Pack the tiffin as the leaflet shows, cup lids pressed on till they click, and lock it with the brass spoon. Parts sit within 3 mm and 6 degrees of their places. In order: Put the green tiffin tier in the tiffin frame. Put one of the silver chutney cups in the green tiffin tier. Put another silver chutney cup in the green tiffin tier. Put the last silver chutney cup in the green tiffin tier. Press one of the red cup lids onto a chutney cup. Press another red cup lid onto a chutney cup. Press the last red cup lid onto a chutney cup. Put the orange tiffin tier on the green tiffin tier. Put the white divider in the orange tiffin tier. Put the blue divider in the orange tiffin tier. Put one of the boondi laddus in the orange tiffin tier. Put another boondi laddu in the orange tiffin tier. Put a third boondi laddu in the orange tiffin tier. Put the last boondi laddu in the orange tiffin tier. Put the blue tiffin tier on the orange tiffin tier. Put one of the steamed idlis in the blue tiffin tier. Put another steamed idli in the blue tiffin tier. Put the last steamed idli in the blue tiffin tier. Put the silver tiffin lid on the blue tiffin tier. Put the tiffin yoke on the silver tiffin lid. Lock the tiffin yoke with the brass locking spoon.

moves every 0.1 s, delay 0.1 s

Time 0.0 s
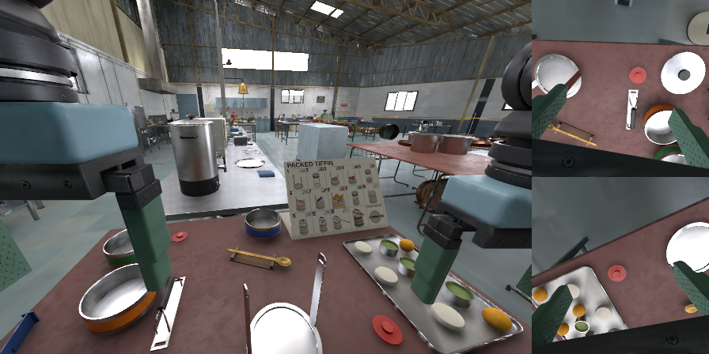C520 R559546289499600500400499500110e627516260 L466531279500600500400500500110e395505269 E500521

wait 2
R500501500 L500501500
Re501497500 Le498497500
Re502494499 Le498495500
Re502493499 Le497493500
R500501500e502493499 Le497493500
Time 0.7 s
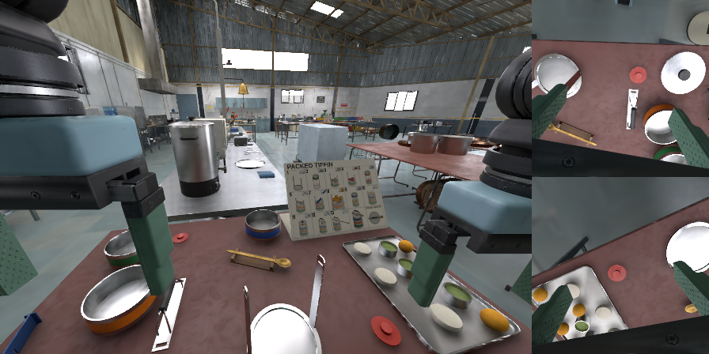C520 R559548289499600500400499500110e628517261 L466533280500600501400500500110e395506270 E500521

Re502491498 L500501501e497491499
R500501500e502490498 Le496490499
R500501500e503488498 L500501500e496489499
Re503487498 Le496488499
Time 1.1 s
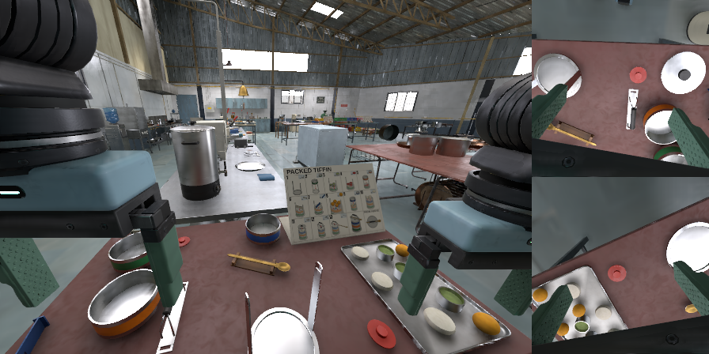C521 R559555291499600500400499500110e629519262 L466540282500600500400500500110e394509271 E500521

Re502486498 Le496488499
Re502485497 Le496487498
Re502486497 L499501500e497487498
Re501485497 Le497486497
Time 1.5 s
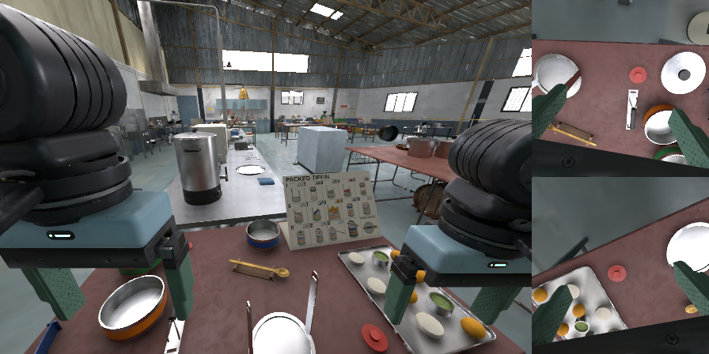C521 R559565295500600500400500500110e630523264 L466550285500600500400500500110e392513274 E500521

Re501484497 Le498485497
Re500483496 Le498484496
Re500482495 Le499484495
Re499483495 Le499485495
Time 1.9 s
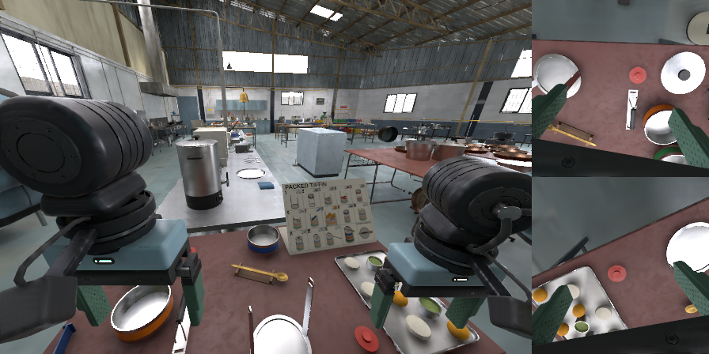C521 R559576300500600500400500500110e630527268 L466561290500600500400500500110e391518278 E500521

R500500500e499485496 Le500487495
R500499500e498486496 Le500488495
Re499490496 Le500491496
R500498500e499491496 L500498500e500491495
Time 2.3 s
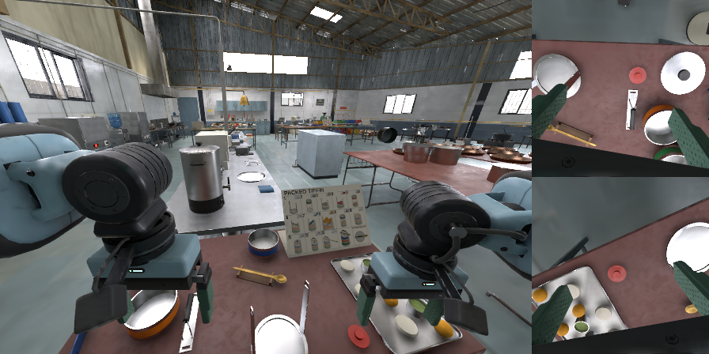C520 R559586307500600500400500500110e629530273 L466571297500600500400500500110e390522282 E500521

Re499493497 Le501492496
R500498500
hold
hold
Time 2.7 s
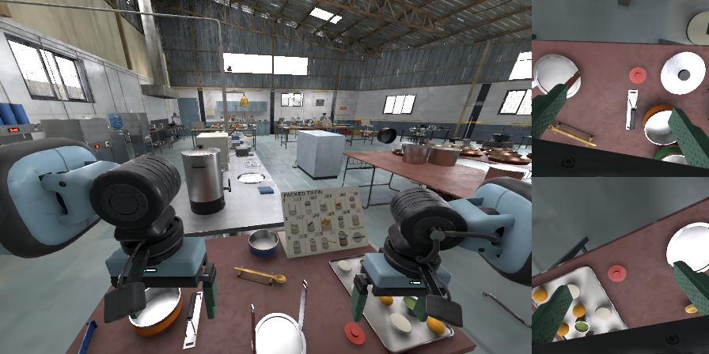C520 R559590310500600500400500500110e629531276 L466575301500600500400500500110e391523284 E500521

hold
hold
E500501
E500516
E500544
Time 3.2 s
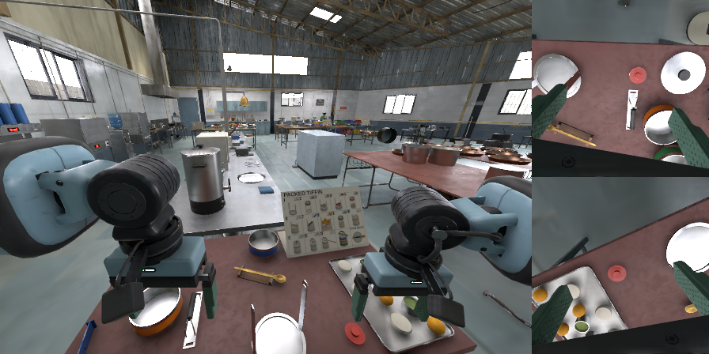C521 R559590310499600500400499500110e629531275 L466575300500600500400500500110e391523284 E500521

E500575
E500593
R500500500 E500590
E500566
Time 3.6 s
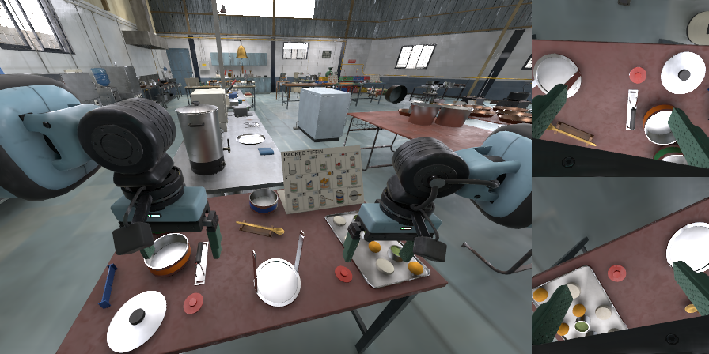C532 R559586311499600500400499500110e629527276 L466571302500600500400500500110e391519285 E500532

hold
hold
hold
hold
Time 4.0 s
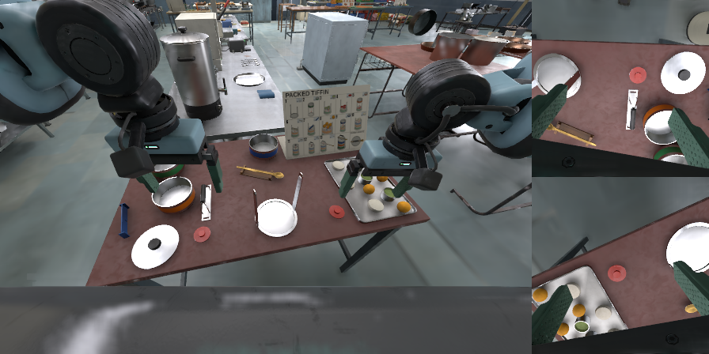C548 R559581314499600500400499500110e629522279 L466566304500600500400500500110e391514288 E500548

hold
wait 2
B505499501
B517496505
L500500502 B532492509
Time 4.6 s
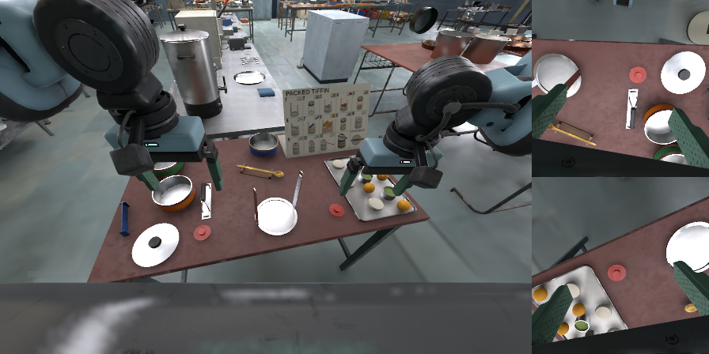C548 R559581314500600500400500500110e629522279 L466566305501600501400501500110e391514289 E500549

B544489511
B549488512
B546489512
B536491510
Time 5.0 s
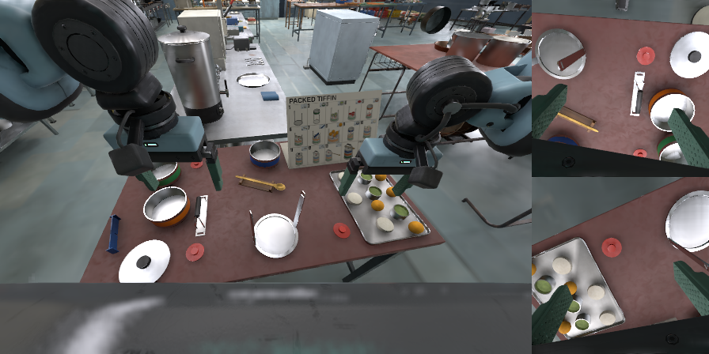C549 R559581313499600500400499500110e628522278 L466566304500600500400500500110e390514287 E500549

B520495505
hold
hold
hold
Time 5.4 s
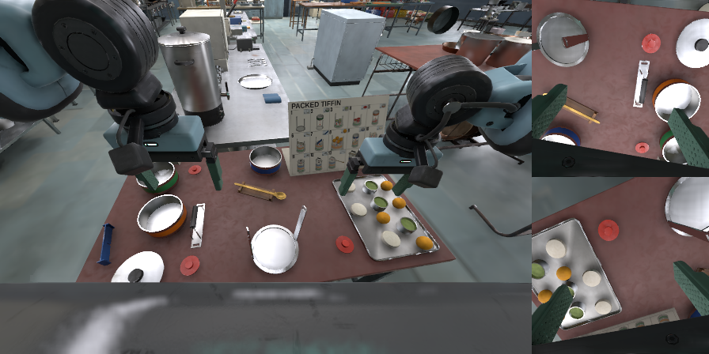C549 R559581313499600500400499500110e629522279 L466566304500600500400500500110e390514288 E500549

hold
hold
hold
hold
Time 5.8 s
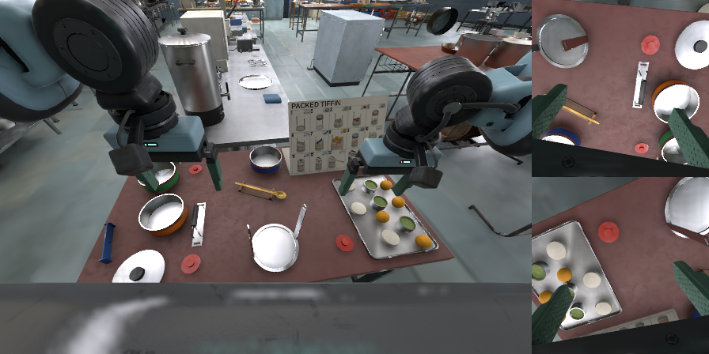C549 R559581313499600500400499500110e629522278 L466566304500600500400500500110e390514287 E500549

hold
L495505505500503500460
L489511512500506500460
L480518520500508500460
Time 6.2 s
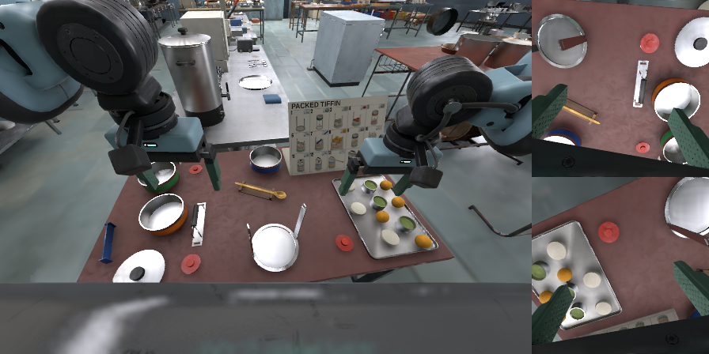C549 R559581314499600500400499500110e629522279 L465567305500600500400500502109e390515288 E500549

L472524527500510500460
L465530532500511500460
L462533536501511500470
L461535538501511500500e486521492
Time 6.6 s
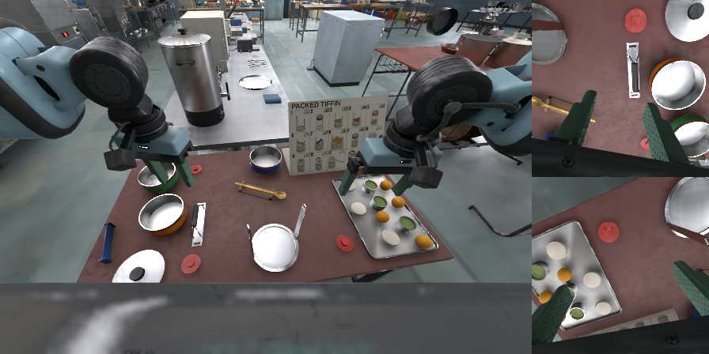C549 R559581314499600500400499500110e629522279 L452578318501600500402501518044e383524286 E500549

L461534539501512500500
L460534539501512501500
L460535538500511501500
L461534538501512500500
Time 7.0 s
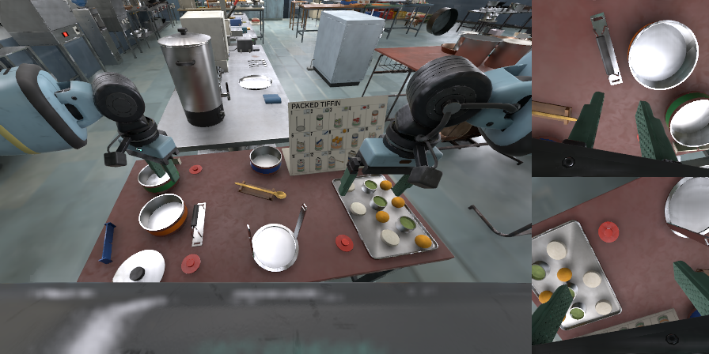C549 R559581314499600500400499500110e629522279 L435594336501600500406501535036e378534283 E500549

L461534539501512500500
L461534539501512500500e506513508
L462533538501513500500e510513512
L465530535501513501500e512514513
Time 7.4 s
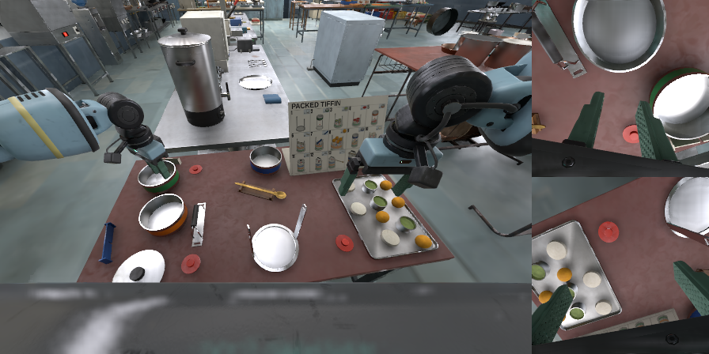C549 R559581314499600500400499500110e629522279 L418609352502600500414502552036e379541285 E500549

L470526531501512501500
L479519523501511500500
L488511515502509500500
L495505507
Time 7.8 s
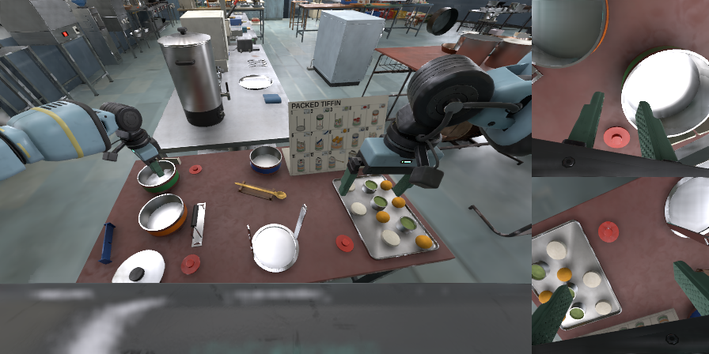C549 R559581313499600500400499500110e629522279 L406619364502600500425501566036e384547290 E500549

hold
L500499501500501500500
hold
hold
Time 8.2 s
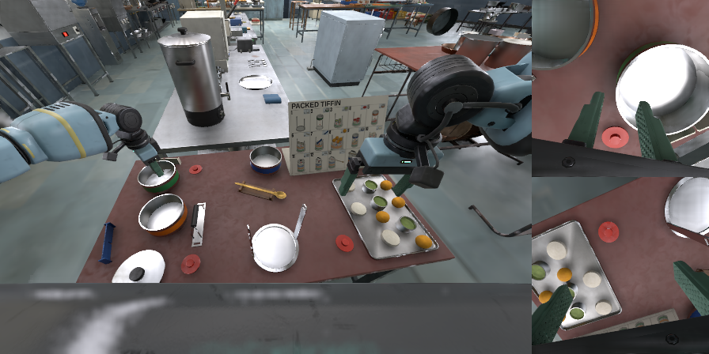C549 R559581313499600500400499500110e629522279 L405620365501600501427500568036e385548291 E500549

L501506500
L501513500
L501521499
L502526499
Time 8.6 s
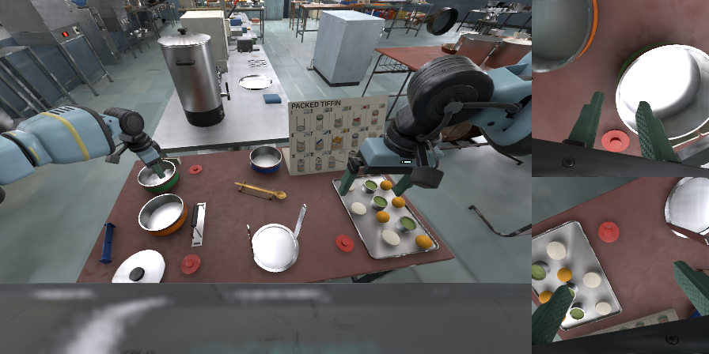C549 R559581313499600500400499500110e629522279 L405624365502600501427500568036e386549292 E500549

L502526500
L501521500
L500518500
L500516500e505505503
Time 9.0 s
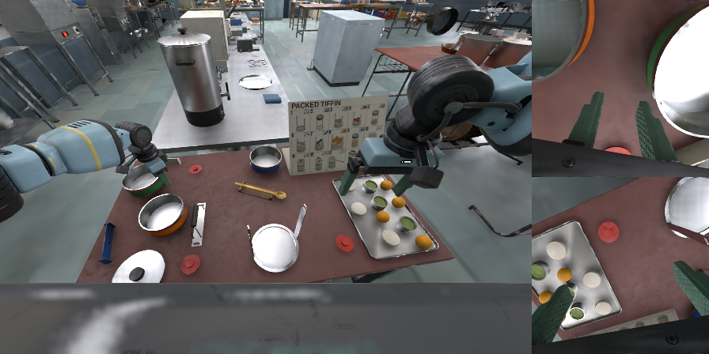C549 R559581313499600500400499500110e629522279 L406634365502600501427501568036e387555293 E500549

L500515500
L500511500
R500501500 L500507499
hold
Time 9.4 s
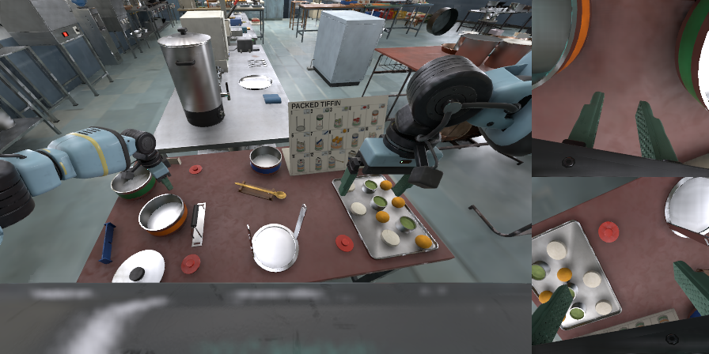C549 R559581314499600500400499500110e629522279 L406640365502600501427501568036e389558294 E500549

L500500500
hold
L500499500
L499494500
L498487500
L493478498
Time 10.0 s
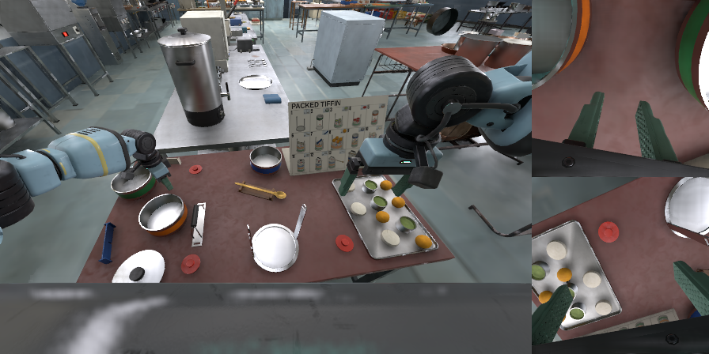C549 R559581314499600500400499500110e629522279 L406639365502600501427501568036e389557294 E500549

L486471495
L475469491
L465471487
L463479487e481487482
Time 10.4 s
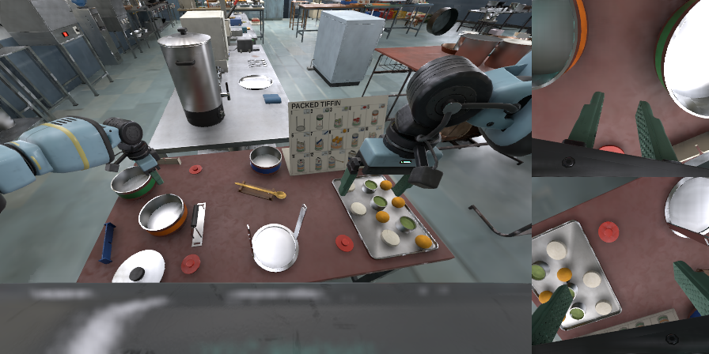C549 R559581314499600500400499500110e629522279 L400628363501600501427500568036e383552289 E500549

L468486489
L477492492
L485496495
L493498498
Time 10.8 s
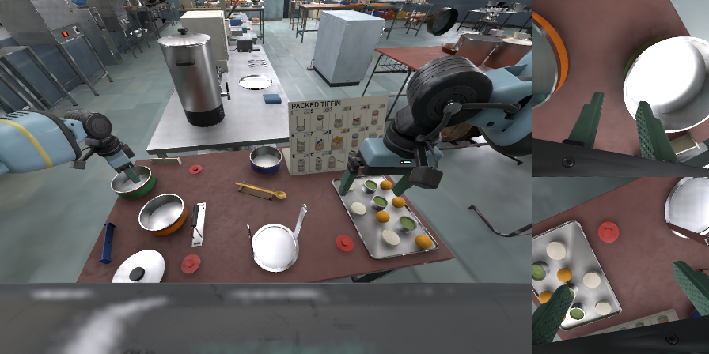C549 R559581314499600500400499500110e629522279 L386621358502600501427500568036e376548282 E500549

L498499499
hold
hold
L500509500
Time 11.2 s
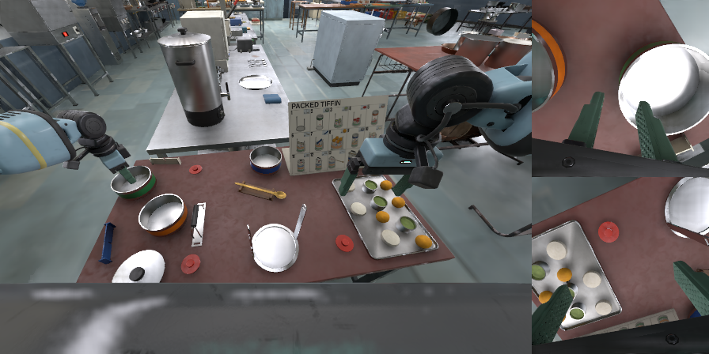C549 R559581314499600500400499500110e629522279 L384620357501600501427500568036e375548281 E500549

L500519500
L499527500
L499531500
L500528500
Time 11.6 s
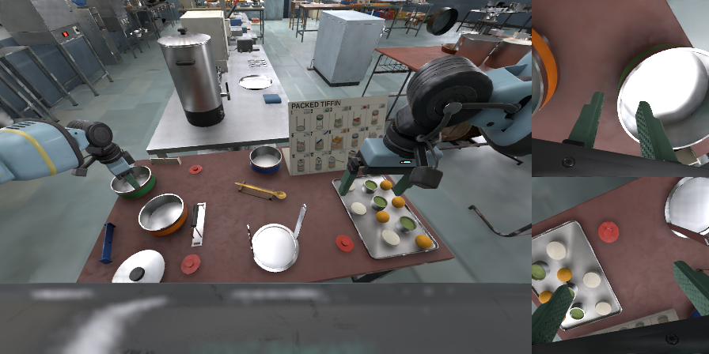C549 R559581314499600500400499500110e629522279 L384627357501600501427500568036e376551282 E500549

L500522500
L500518500
L501516500
L500509500
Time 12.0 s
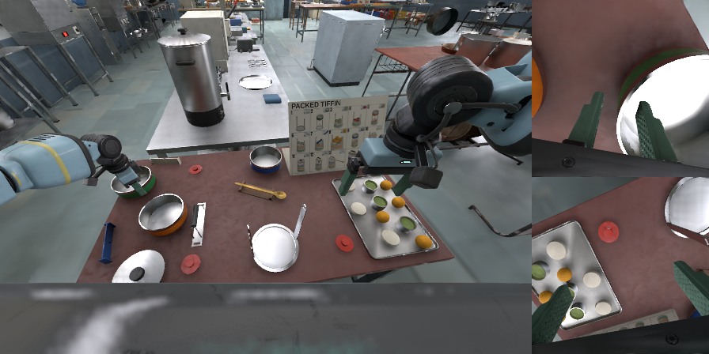C549 R559581314499600500400499500110e629522279 L384639357502600501427501568036e379556284 E500549

hold
hold
hold
L500500500500500500464
hold
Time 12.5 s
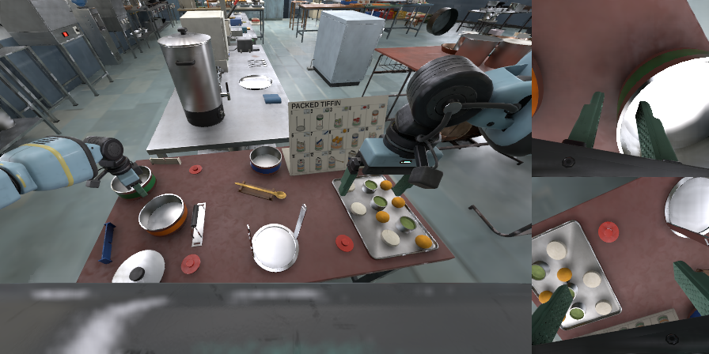C549 R559581314499600500400499500110e629522279 L384640357502600501427500568036e379558284 E500549

hold
hold
hold
hold
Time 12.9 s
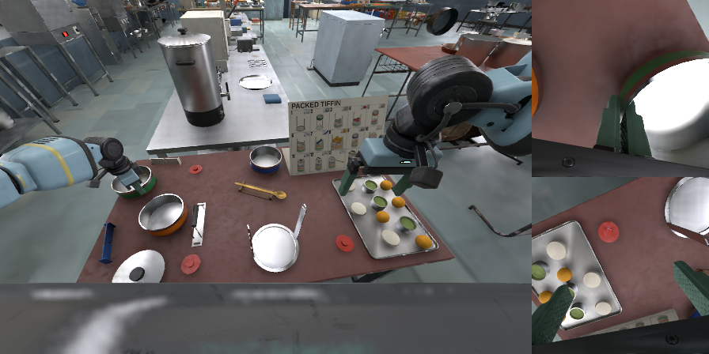C549 R559581313499600500400499500110e629522279 L384640357502600501427500568003e379558284 E500549

L500496500e500494501
L500489500
L502479499
L506472496500502501500
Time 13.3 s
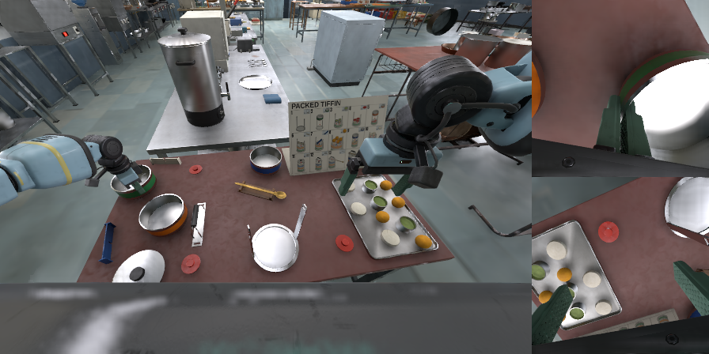C549 R559581314499600500400499500110e629522279 L384639357502600501427501568003e379556284 E500549

L516468493500504500500
L528468487500506500500
L538468481500507500500
L544467478500507500500
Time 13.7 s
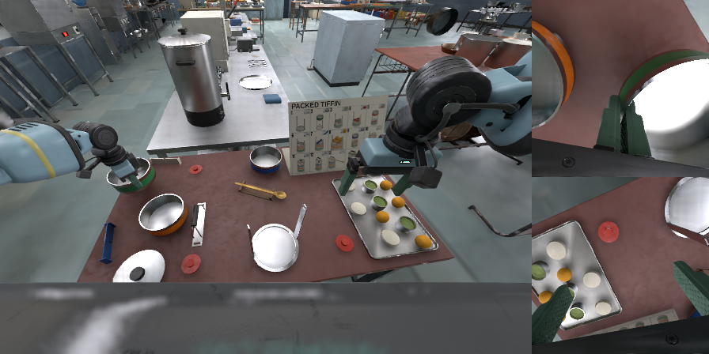C549 R559581314499600500400499500110e629522279 L391625354501600501431500572003e374550280 E500549

L547467476500507500500e495484494
L548468476500507500500e498484497
L548468476499507500500e501486501
L548468476499507500500e504487504
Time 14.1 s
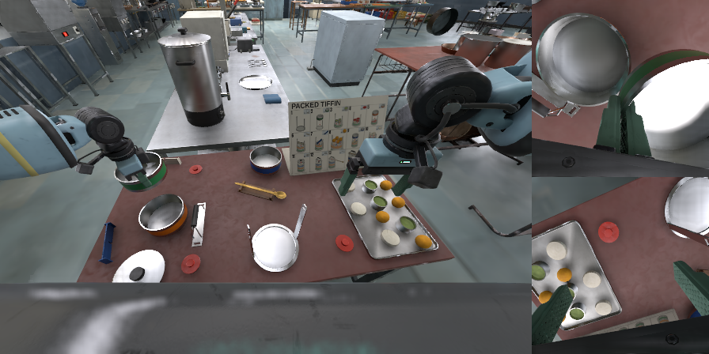C549 R559581314499600500400499500110e629522279 L411611343501600502439499579003e372543276 E500549

L549468476500507500500e506487507
L549467477500507499500e509485510
L548469476499507499500e512485513
L548467476500507500500e516483515
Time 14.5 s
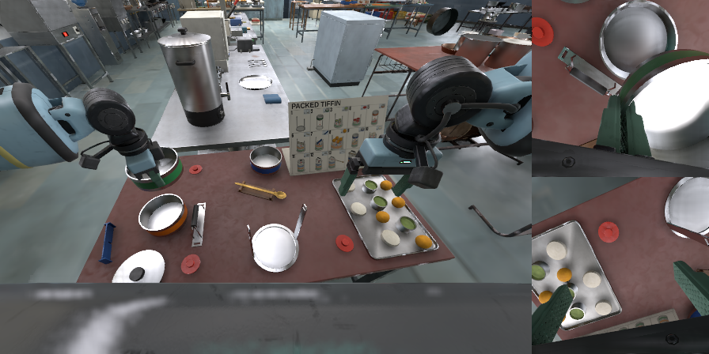C549 R559581313500600500400500500110e629522279 L431597332501600501448499585003e374537279 E500549

L546469477500507500500e518483516
L541472480500507500500e519483516
L531479485499506500500e516487513
L521485490500505500500e512491509
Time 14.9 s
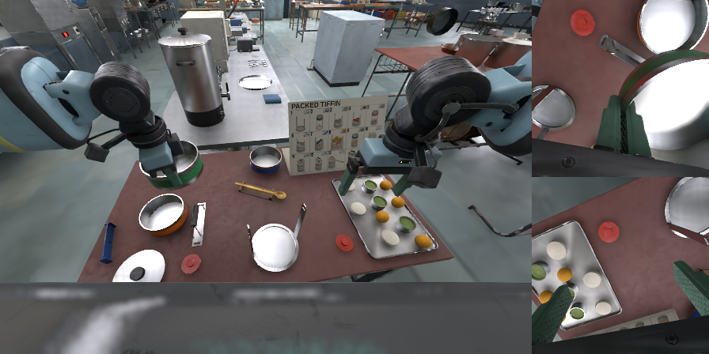C549 R559581314499600500400499500110e629522279 L450584322501600501457499590003e381530286 E500549

L512492494500503499500e506494504
L505497498
hold
hold
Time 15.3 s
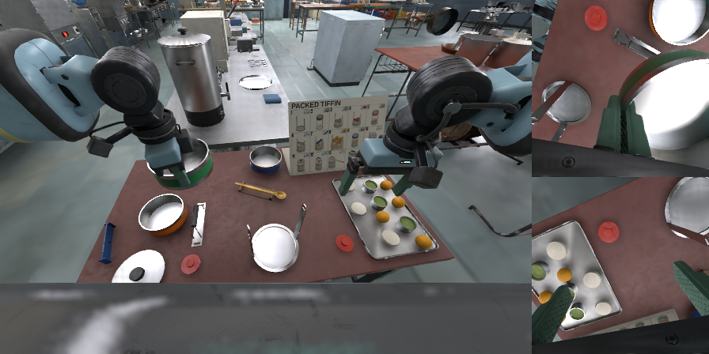C549 R559581313499600500400499500110e629522279 L457579319501600500462500592003e385527288 E500549

hold
L508500496
L518499492
L531499486501501501500
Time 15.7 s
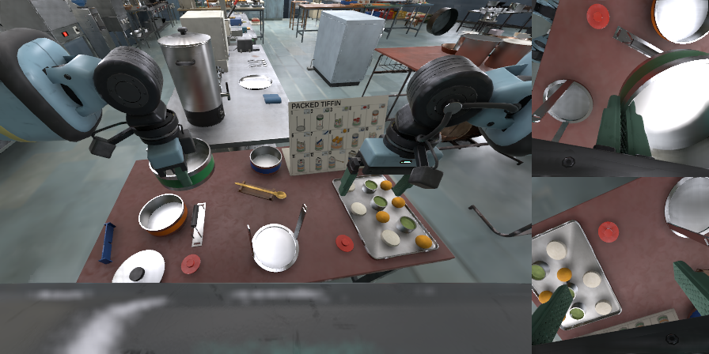C549 R559581313500600500400500500110e629522279 L459579318501600500461500592003e386526289 E500549

L543499480
L552500475e540489523
L557500473e548487523
L559500472500500499500e553488521
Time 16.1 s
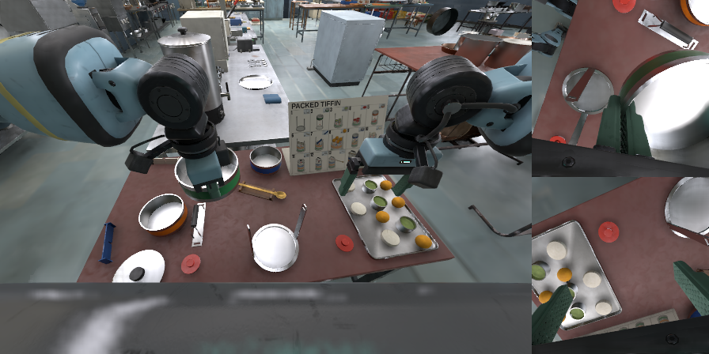C549 R559581314500600500400500500110e629522279 L479580309500600501462500593003e399523298 E500549

L559501471e557490518
L558501471e559492514
L555503473e559494509
L546506477e550497505
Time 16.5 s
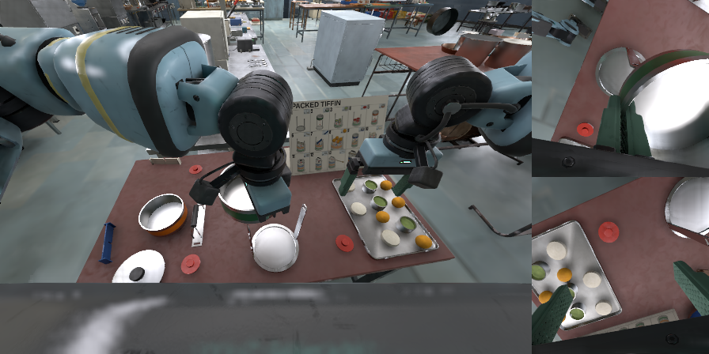C549 R559581314500600500400500500110e629522279 L504580296501600500462501593003e424519306 E500549

L534510483e538501502
L519514491
L507517498
L500521500
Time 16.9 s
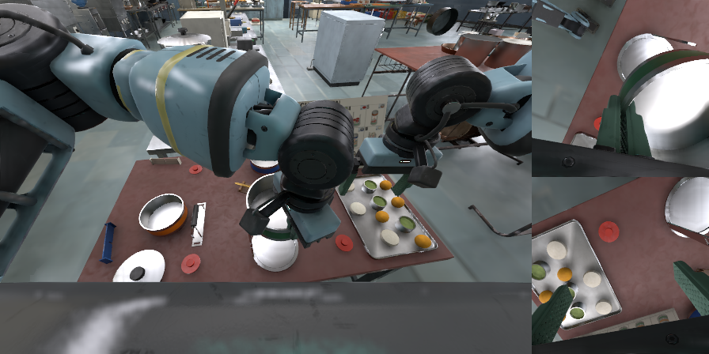C549 R559581314499600500400499500110e629522279 L517586290501600500462501593003e441519308 E500549

L499521500
L500527500
L500536500
L500542500e507520504
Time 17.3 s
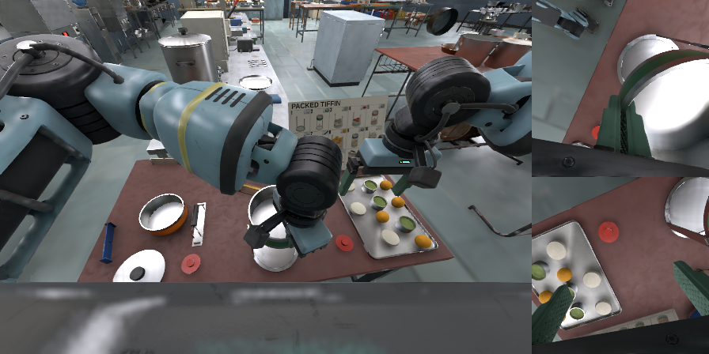C549 R559581314499600500400499500110e629522279 L517595289502600499462501593003e443525309 E500549

L500543501e508521504
L500543501e508523503
L500544500e507525503
L500543500e508525501
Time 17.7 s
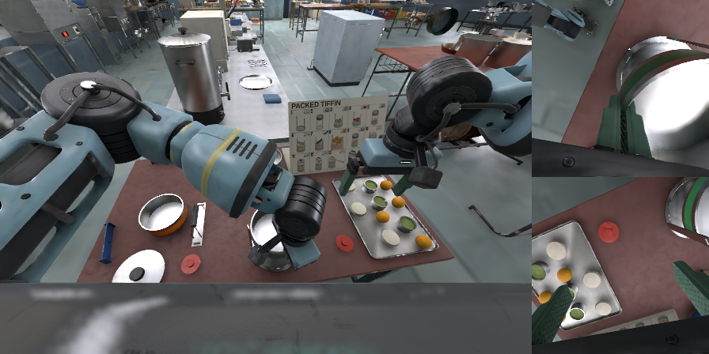C549 R559581314499600500400499500110e629522279 L517616289502600499462501592003e446535311 E500549

L499544499e508527501
L500537500e506522500
L500530500e505519499
L500519500e504512499
